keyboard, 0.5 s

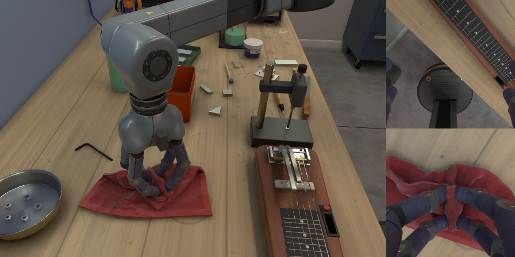R -69 471 432, 0 100 0, 89 0 46, 5, tips 22 -10 176, 22 13 176, -22 15 177, -22 -12 176. L 266 229 102, 0 100 0, -64 0 77, 151, tips 22 88 176, 22 -88 176, -22 -88 176, -22 88 176. Camera 504, 1 62 79, 100 -1 0

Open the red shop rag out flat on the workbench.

R> d11 s9 e1 x5
